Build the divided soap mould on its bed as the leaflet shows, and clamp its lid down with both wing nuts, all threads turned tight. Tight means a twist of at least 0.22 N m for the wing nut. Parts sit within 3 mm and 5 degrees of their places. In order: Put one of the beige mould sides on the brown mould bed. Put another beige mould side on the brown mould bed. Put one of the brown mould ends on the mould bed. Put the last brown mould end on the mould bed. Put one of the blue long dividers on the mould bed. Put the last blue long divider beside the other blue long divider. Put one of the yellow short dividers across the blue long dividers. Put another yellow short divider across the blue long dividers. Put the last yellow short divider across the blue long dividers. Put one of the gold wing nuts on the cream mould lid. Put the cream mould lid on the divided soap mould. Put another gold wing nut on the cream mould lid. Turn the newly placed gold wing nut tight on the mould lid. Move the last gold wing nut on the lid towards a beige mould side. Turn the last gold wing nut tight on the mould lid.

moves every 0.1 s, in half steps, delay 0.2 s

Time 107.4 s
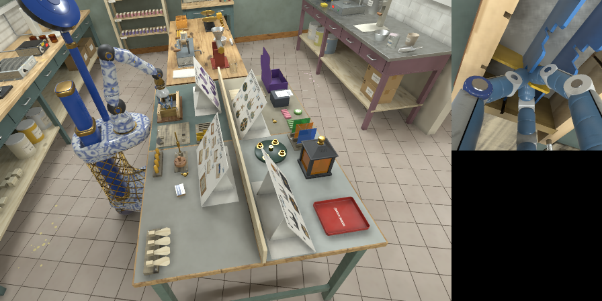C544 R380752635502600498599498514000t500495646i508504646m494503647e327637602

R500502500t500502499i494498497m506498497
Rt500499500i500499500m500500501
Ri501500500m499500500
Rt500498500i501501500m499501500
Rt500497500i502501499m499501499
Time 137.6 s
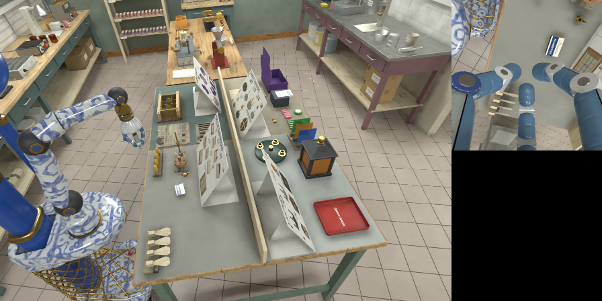C544 R391687462503600499600497500015t500485647i513508647m487507647e326637416

B487451494
B487453494
B488454494
B488456494
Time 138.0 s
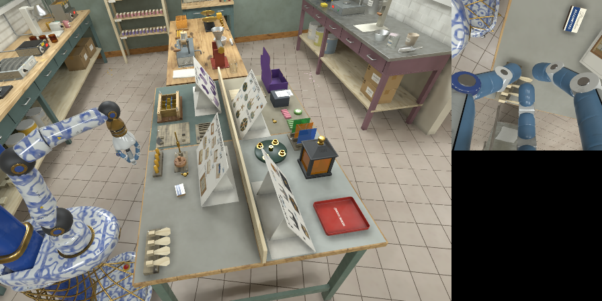C544 R390687438503600499600497498015t500485647i513508647m487507647e325637393

B489457494
B489459495
B490461495
B491464495
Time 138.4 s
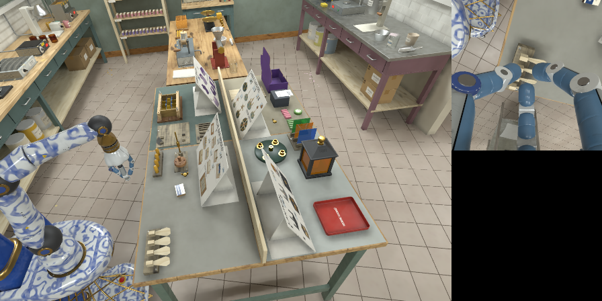C544 R390687417503600499600497496015t500485647i513508647m487507647e323637373

B491466496
B491468496
B492470496
B493473496
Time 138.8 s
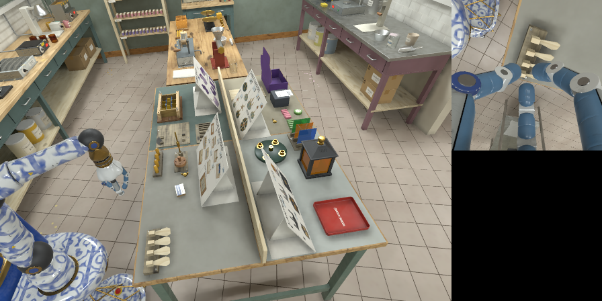C544 R389687400503600499600497495015t500485647i513508647m487507647e322637356

B494475497
B494478497
B495481497
B496483498
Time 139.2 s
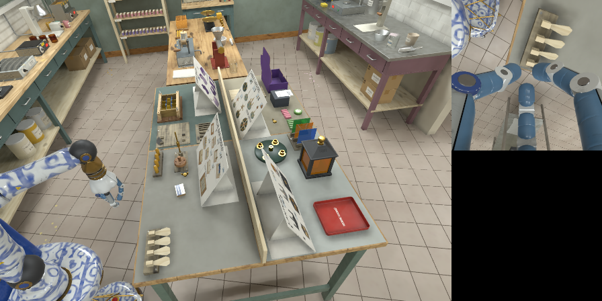C544 R388687387503600499600497494015t500485647i513508647m487507647e320637343

B496486498
B497488498
B498491499
B498494500
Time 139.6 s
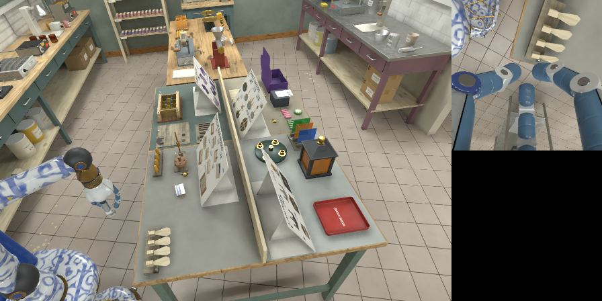C544 R387687379503600499600497493015t500485647i513508647m487507647e319637336

B499497500
B500498501
B500496505
B500492512
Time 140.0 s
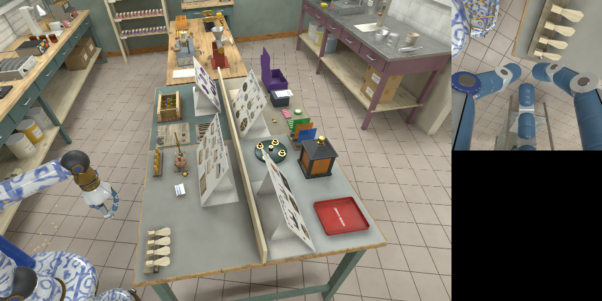C544 R387687377503600499600497493015t500485647i513508647m487507647e319637333

B500488519
B500483525
B501479532
B501474539
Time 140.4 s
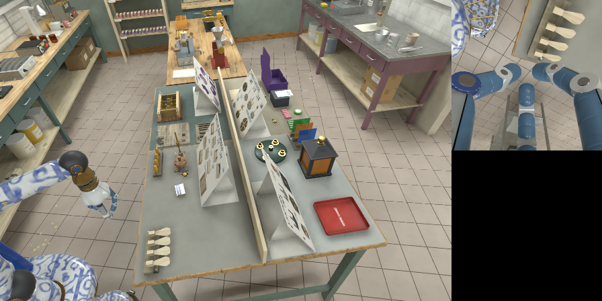C544 R385687377503600499600497497015t500485647i513508647m487507647e319637330

B501470545
B502467551
B502463556
B502459561
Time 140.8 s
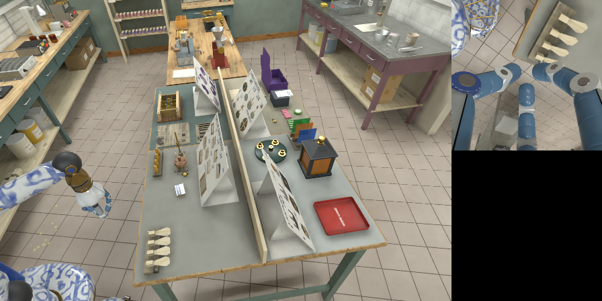C544 R380687376503600499600497509015t500485647i513508647m487507647e320637322

B502457565
B503454570
B503451573
B504449577
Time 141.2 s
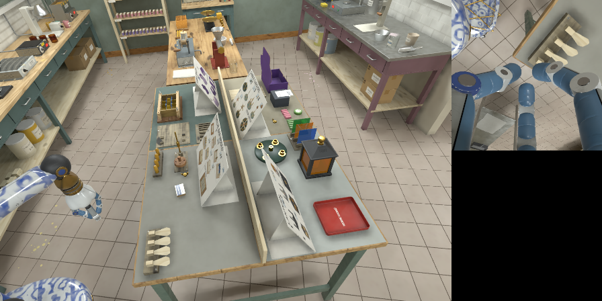C544 R373687373504600500596497528015t500485647i513508647m487507647e324637310

B504447581
B504446582
B504445582
B504444584
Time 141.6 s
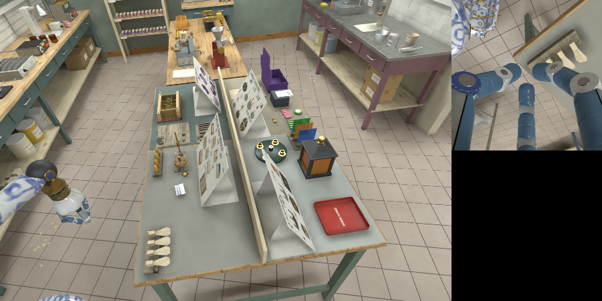C544 R365687368503600501587497550015t500485647i513508647m487507647e332637296

B504444585
B505443586
B505444584
B504445583
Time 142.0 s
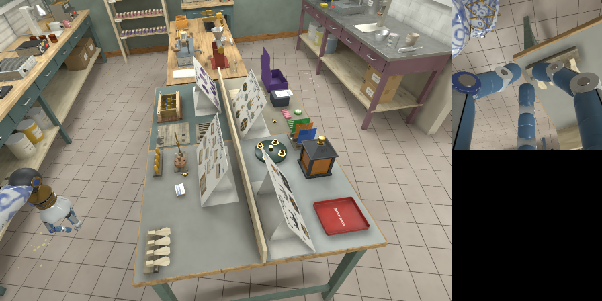C544 R358687361503600502571497570015t500485647i513508647m487507647e344637282

B504446581
B504446581
B503450576
B503452573
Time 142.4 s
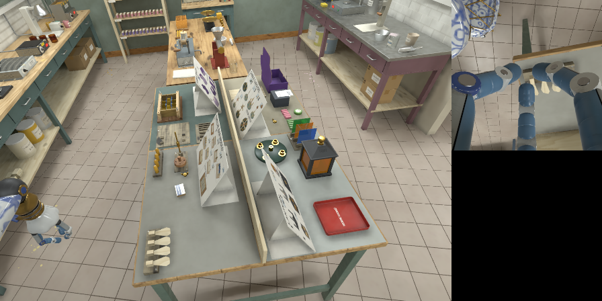C544 R353687352503600502552497585015t500485647i513508647m487507647e359637273

B503454569
B503457565
B502459562
B502463556
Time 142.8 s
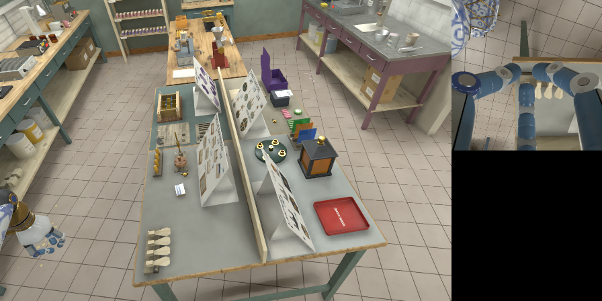C544 R351687344502600503532497595015t500485647i513508647m487507647e374637267

B502467550
B501470545
B500475538
B501479532
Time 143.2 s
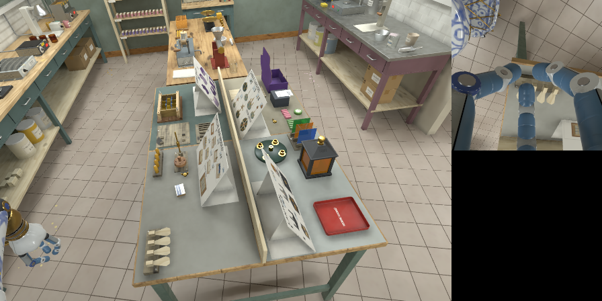C544 R350687338502600503516497599015t500485647i513508647m487507647e386637266

B501483525
B500487519
B500492512
hold
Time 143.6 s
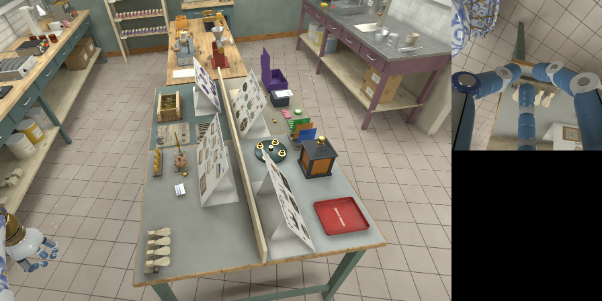C544 R350688334501600503507497600015t500485647i513508647m487507647e394637266

B500498501
B500496500
B500492500
B500489499
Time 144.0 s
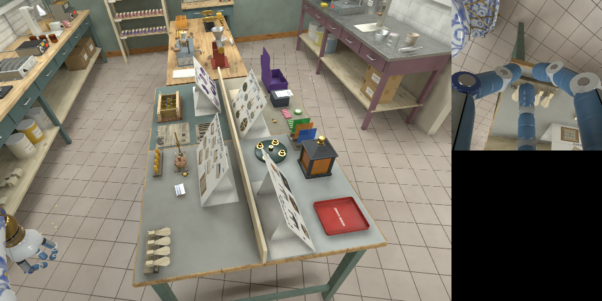C544 R350688334501600503506497600015t500485647i513508647m487507647e395637266

B500486499
B500483500
B500479500
B500476500
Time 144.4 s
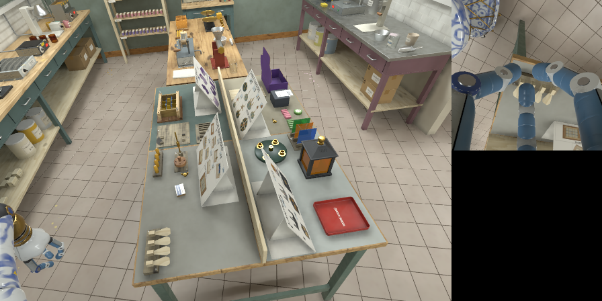C544 R356687334501600503506497600015t500485647i513508647m487507647e400637267

B500472500
B500469500
B500466500
B500464499
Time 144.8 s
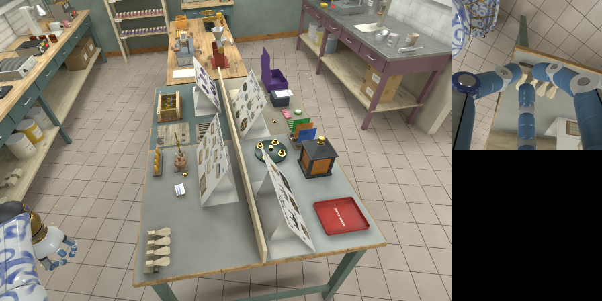C544 R367687336501600503506497600015t500485647i513508647m487507647e410637268

B500461499
B500458500
B500455500
B500453500
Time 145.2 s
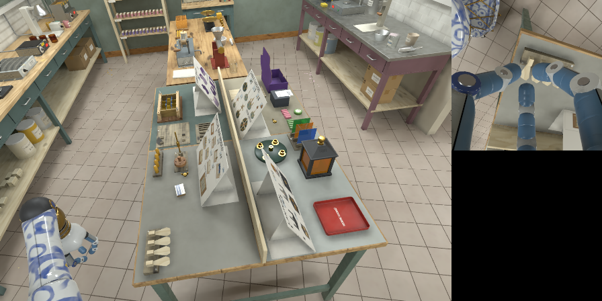C544 R383687338501600503506497600015t500485647i513508647m487507647e425637270

B500451500
B500449499
B500447499
B500445500
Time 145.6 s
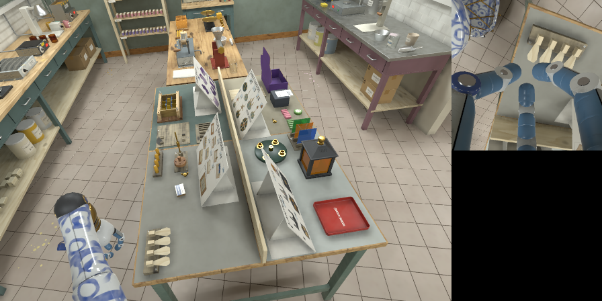C544 R404687341501600503506497600015t500485647i513508647m487507647e446637273

B500443500
B500440499
B500439499
B500439500
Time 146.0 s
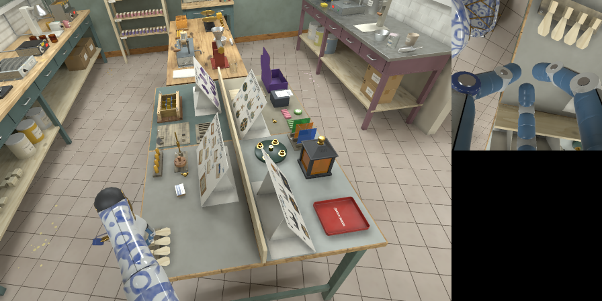C544 R428687344501600503506497600015t500485647i513508647m487507647e469637276

B500438500
B500437499
B500436499
B500436500
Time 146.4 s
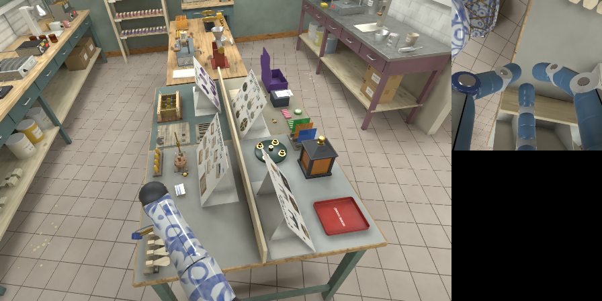C544 R455687348501600503507497600015t500485647i513508647m487507647e496637279

B500434500
B499434499
B500433499
B500434499
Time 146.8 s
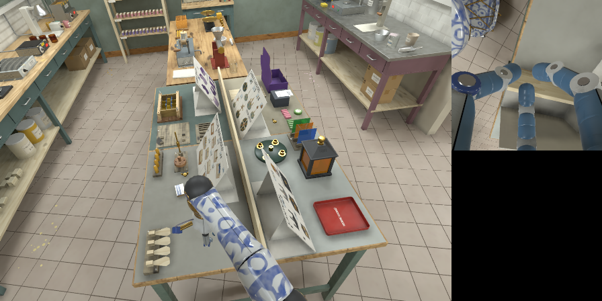C544 R483687351501600503507497600015t500485647i513508647m487507647e524637283

B500435500
B500435500
B500436499
B500437499
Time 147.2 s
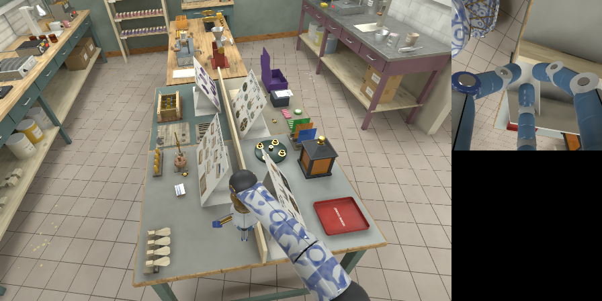C544 R511687355501600503507497600015t500485647i513508647m487507647e552637287

B500438500
B500438500
B500440499
B500442499
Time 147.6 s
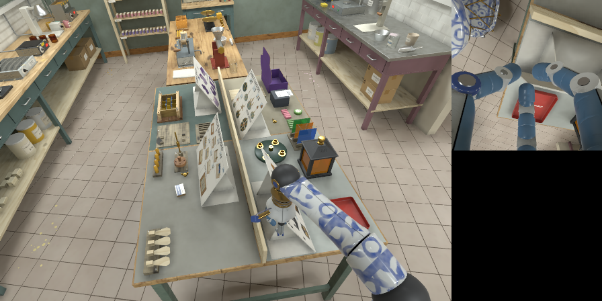C544 R539687359501600503507497600015t500485647i513508647m487507647e579637290

B500444500
B500445500
B500447499
B500449499
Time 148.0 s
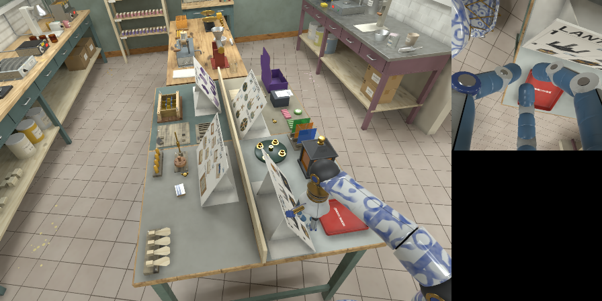C544 R563687362501600503507497600015t500485647i513508647m487507647e605637293

B500451500
B500453500
B500456500
B500458500
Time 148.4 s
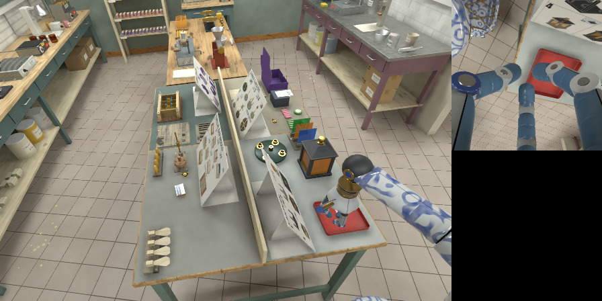C544 R585687364501600503507497600015t500485647i513508647m487507647e627637296

B500462499
B500465499
B500468500
B500470500
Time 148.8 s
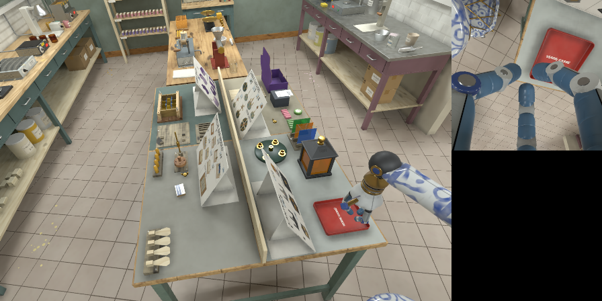C544 R603687367501600503508497600015t500485647i513508647m487507647e645637298

B500473500
B500477500
B500480500
B500483500
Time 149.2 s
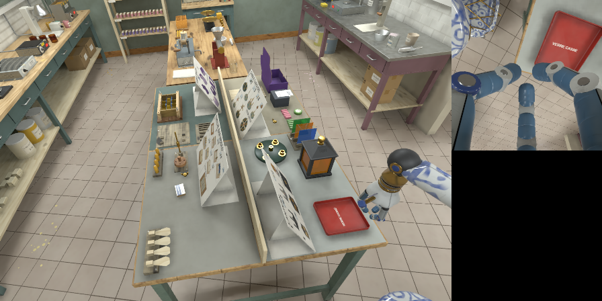C544 R615687368501600503507497600015t500485647i513508647m487507647e658637300

B500486500
B500490499
B500493500
hold
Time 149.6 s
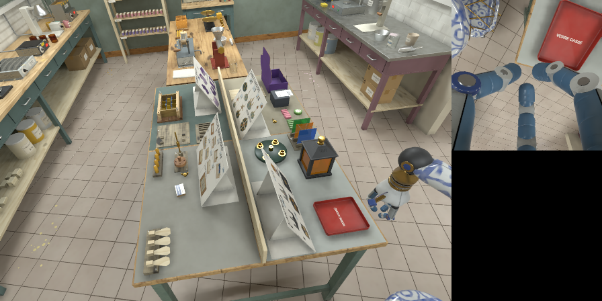C544 R622687369501600503508497600015t500485647i513508647m487507647e666637301

B500498502
B500495506
B500491513
B500486521
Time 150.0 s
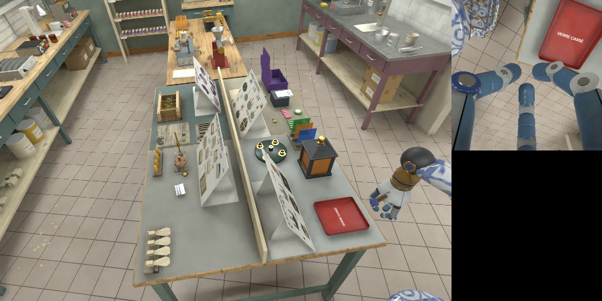C544 R623687369501600503507497600015t500485647i513508647m487507647e668637301

B500481527
B501476534
B501473540
B501468547
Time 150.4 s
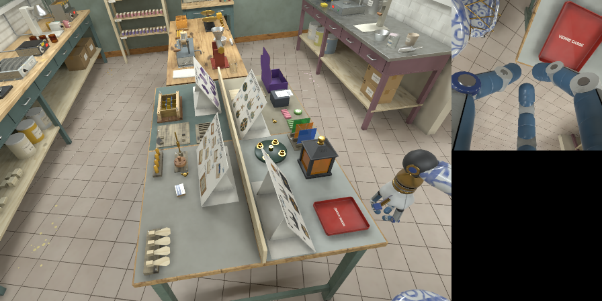C544 R624687366501600503500497600015t500485647i513508647m487507647e672637301

B502464553
B502460558
B502457562
B503454568
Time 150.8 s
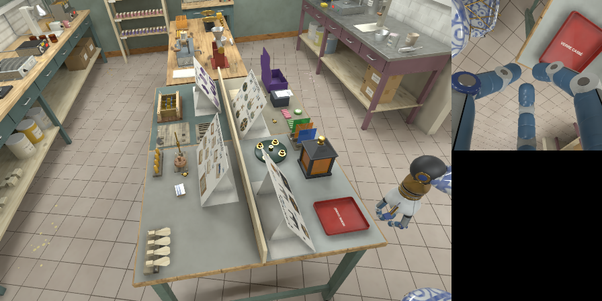C544 R626687361501600504486497599015t500485647i513508647m487507647e682637303

B504451572
B504448575
B503446578
B504445581
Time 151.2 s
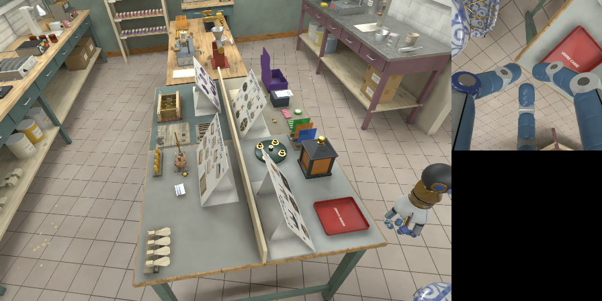C544 R629687353500600504466497594015t500485647i513508647m487507647e696637308

B504443583
B504443583
B505442585
B505442585
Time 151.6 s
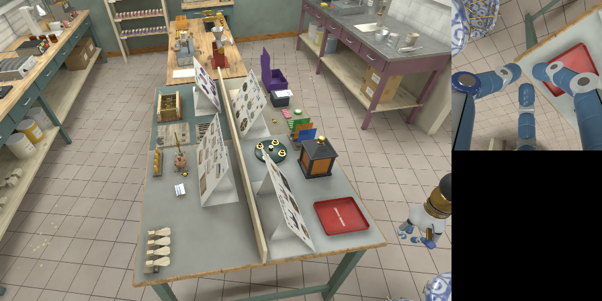C544 R636688346499600503444497583015t500485647i513508647m487507647e711637318

B504441586
B504442584
B504443582
B504445580
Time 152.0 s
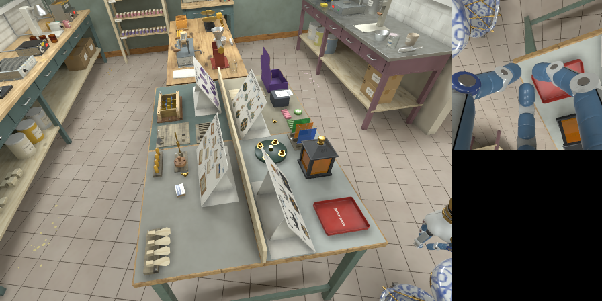C544 R645687340498600503425497566015t500485647i513508647m487507647e724637332

B504447578
B504449575
B503451571
B503454567
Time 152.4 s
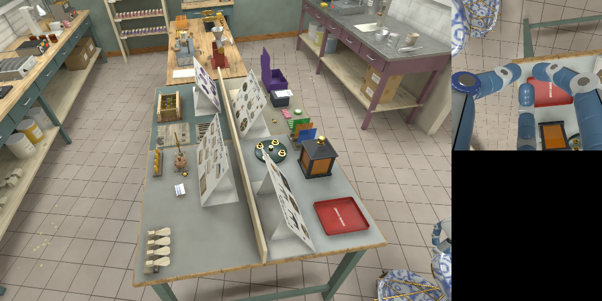C544 R653687336497600503411497546015t500485647i513508647m487507647e733637348

B502457562
B502461556
B502465551
B502469546
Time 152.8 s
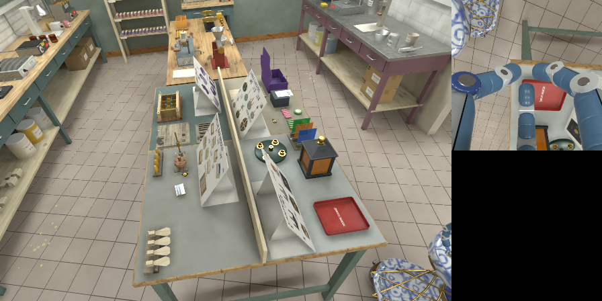C544 R661687336497600502404497528015t500485647i513508647m487507647e737637363

B501472540
B500477533
B500482527
B500487520
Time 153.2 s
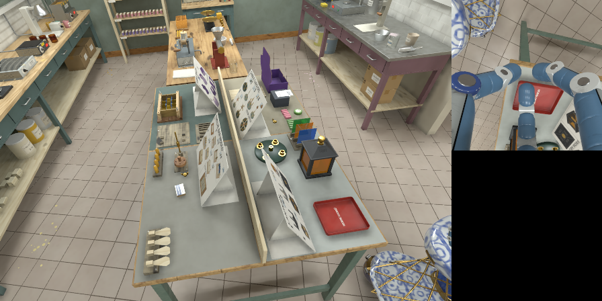C544 R666687336497600502401497515015t500485647i513508647m487507647e738637374

B500491512
B500496506
hold
hold
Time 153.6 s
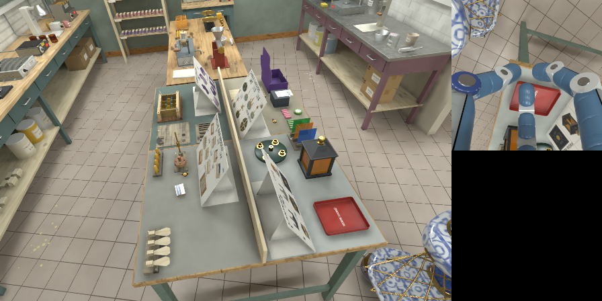C544 R669687336497600501401497509015t500485647i513508647m487507647e738637378

hold
hold
hold
hold
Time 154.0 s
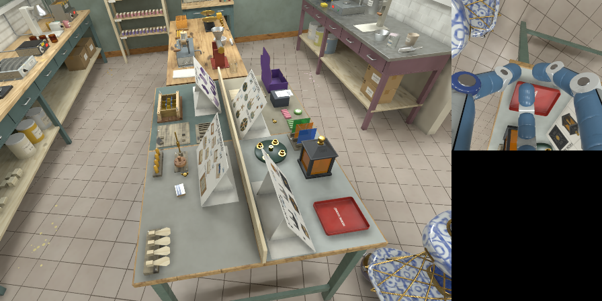C544 R669687336497600501400497509015t500485647i513508647m487507647e738637378

B500498500
B501495500
B501491500
B502487500
B503483501
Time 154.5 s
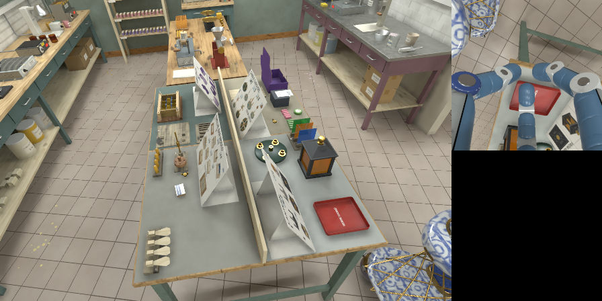C544 R668687337497600501400497509015t500485647i513508647m487507647e737637379

B503479501
B504474500
B504470500
B505467501
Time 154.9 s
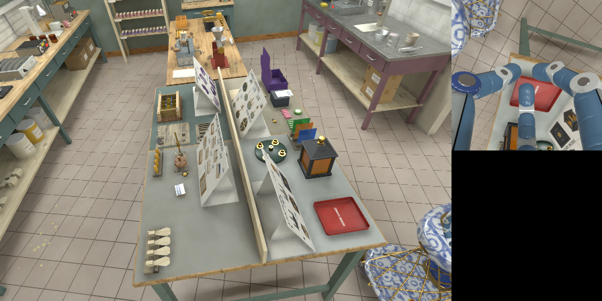C544 R666688344497600501400497509015t500485647i513508647m487507647e736637386

B505464501
B506460501
B507456501
B507453501
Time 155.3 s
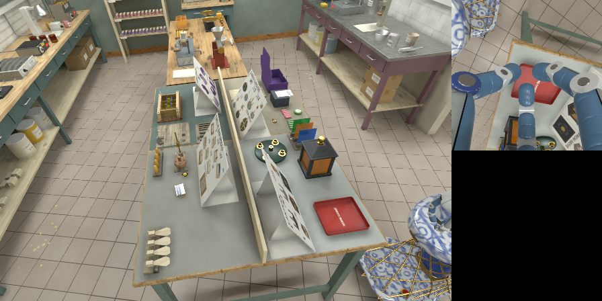C544 R663688359497600501400497509015t500485647i513508647m487507647e732637400

B507450501
B508447501
B508445501
B509442501
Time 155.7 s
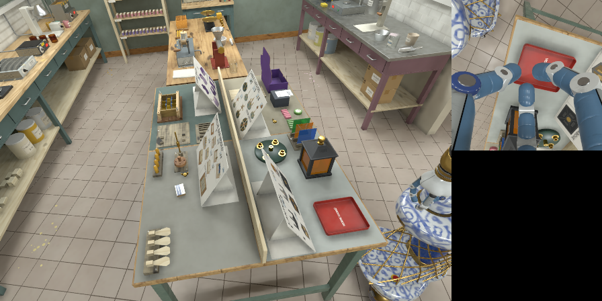C544 R658687379497600501400497509015t500485647i513508647m487507647e727637420

B509440501
B509437501
B509436501
B510434501
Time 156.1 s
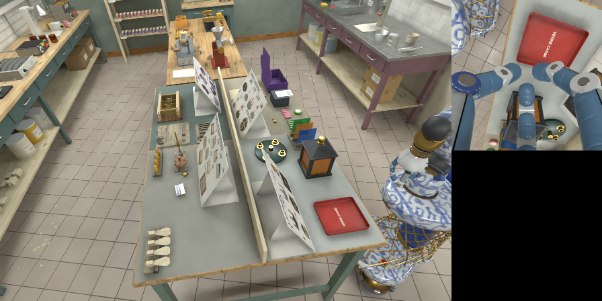C544 R651688404497600501400497508015t500485647i513508647m487507647e721637444

B510432501
B510432501
B510430502
B511429502
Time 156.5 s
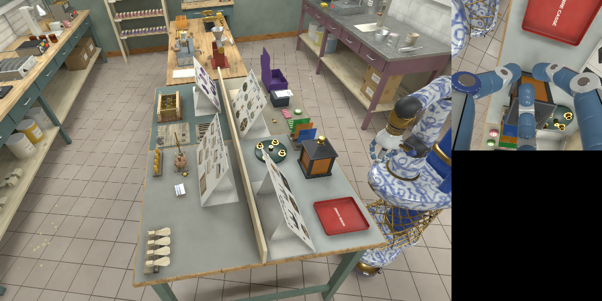C544 R644687432497600501400497508015t500485647i513508647m487507647e713637472

B511429501
B510430501
B510430501
B511428502
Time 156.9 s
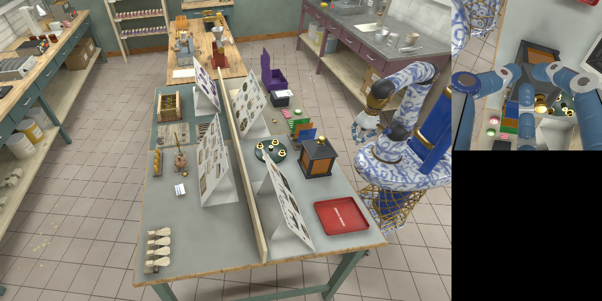C544 R636687461497600501400497508015t500485647i513508647m487507647e705637501

B511431501
B510430501
B510432501
B510433502
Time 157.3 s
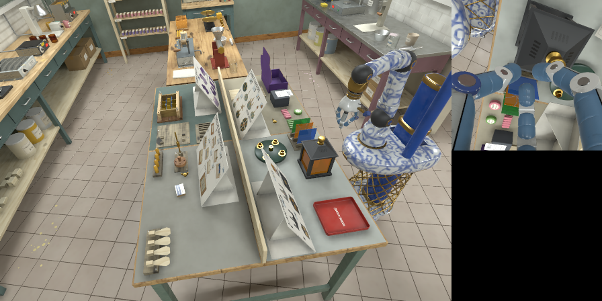C544 R628687490497600501400497507015t500485647i513508647m487507647e697637531

B510435502
B509436501
B509439501
B509441501
